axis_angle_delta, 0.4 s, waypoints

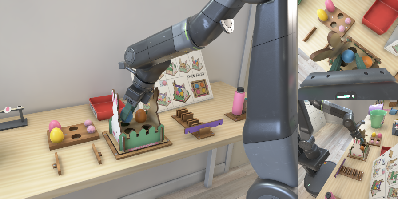R 540 164 893, 32 30 -90, 67 -74 0, 42. Base. Camera -161 417 1269, 83 -39 -40, -43 -90 1

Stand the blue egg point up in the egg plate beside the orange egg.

position: 1.9 0.0 -2.0; rotation: -0.07 -0.99 0.12 0.3; gripper: 3.7
base: 0.0 0.0 0.0
